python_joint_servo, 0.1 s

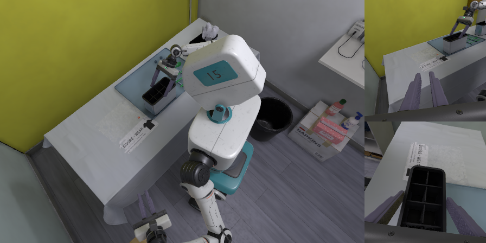R joints 71 60 -77 96 -70 59 -50, 508 -179 894, 15 63 -76, 97 -23 0, 103. L joints -45 23 96 130 -52 97 -45, 206 399 1047, 73 -53 -44, -59 -81 0, 20. Torso joints 333. Base. Camera -19 447 1990, 24 -40 -88, -88 -48 -1
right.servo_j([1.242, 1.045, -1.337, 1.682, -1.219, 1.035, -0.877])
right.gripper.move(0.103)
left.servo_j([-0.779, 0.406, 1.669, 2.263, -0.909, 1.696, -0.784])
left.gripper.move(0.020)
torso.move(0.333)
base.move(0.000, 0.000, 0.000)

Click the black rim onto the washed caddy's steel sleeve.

right.servo_j([1.227, 1.047, -1.337, 1.680, -1.214, 1.023, -0.891])
right.gripper.move(0.118)
left.servo_j([-0.778, 0.405, 1.668, 2.263, -0.910, 1.697, -0.785])
